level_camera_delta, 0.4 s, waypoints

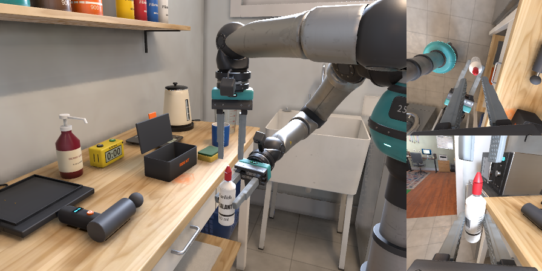R 59 336 600, -57 25 -78, -80 1 60, 34. L 61 226 605, 1 100 0, -99 1 11, 30. Camera 1341, 0 30 96, 100 -1 0

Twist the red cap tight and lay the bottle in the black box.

R500500500500500500497 L498508495500500500495
